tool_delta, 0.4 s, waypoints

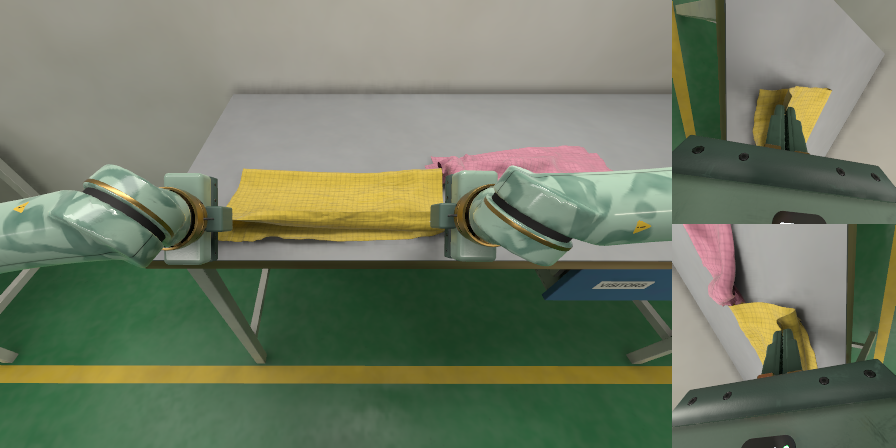R 172 329 310, -1 74 67, -1 67 -74, 1. L -184 329 305, 0 74 68, 0 -68 74, 2. Base. Head 0 48. Camera 515, 0 74 67, 100 0 0

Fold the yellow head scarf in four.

R500512508502500500499 L500488508497500500498 B500500500 E499497
